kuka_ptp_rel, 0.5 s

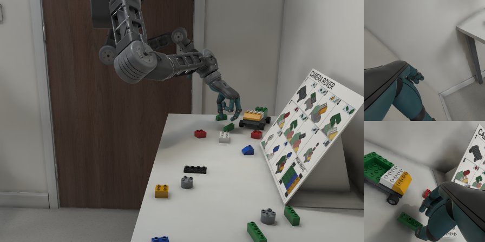R joints 7 48 -44 121 1 -87 88, 412 -258 59, -1 0 -100, 82 -58 -1, 31, tips 15 24 125, 24 69 126, 6 70 126, -10 40 66. L joints -27 11 -4 139 1 -74 11, 360 231 120, 1 0 -100, -100 0 -1, 96, tips 15 12 123, 21 -106 124, 4 -106 125, -13 -107 122. Torso joints 385. Base. Camera 158 -1616 449, 6 96 -29, 100 -6 1

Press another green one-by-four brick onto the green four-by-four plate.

R: PTP_REL {A1 -0.28, A2 -2.40, A3 -1.67, A4 -5.48, A5 -2.55, A6 3.87, A7 0.88}
R: GRIP(30.5)
L: PTP_REL {A1 -0.05, A2 -0.03, A3 -0.06, A4 -0.03, A5 -0.06, A6 0.07, A7 0.02}
